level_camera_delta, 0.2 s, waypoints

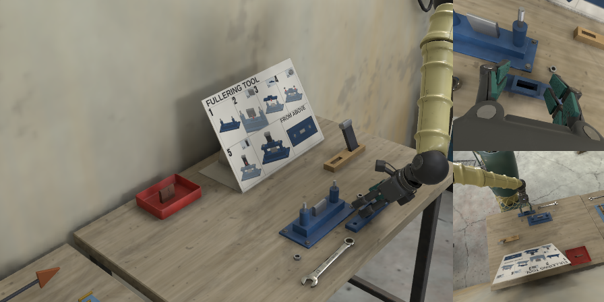R 344 939 1307, -49 74 46, 69 0 72, 76. Base. Camera 988, -3 50 86, 100 5 0

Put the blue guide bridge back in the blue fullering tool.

R495507504500500500500 B500500500
